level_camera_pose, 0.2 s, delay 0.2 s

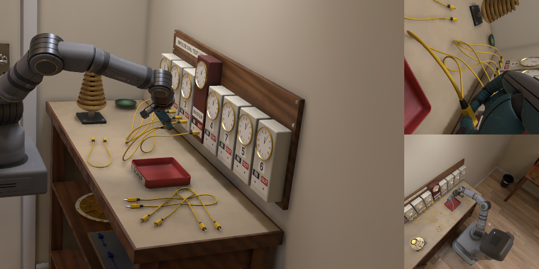R -43 617 1802, 43 88 18, -39 0 92, 2, tips 15 28 91, 16 46 92, 6 38 52. Base. Camera 760, 3 33 94, 100 -9 0
R489654701543588518461500592002t500500500i500500500m500500500 B500500500

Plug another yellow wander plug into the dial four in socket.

R490655700543588518461500592000t501512495i503489493 B525477500
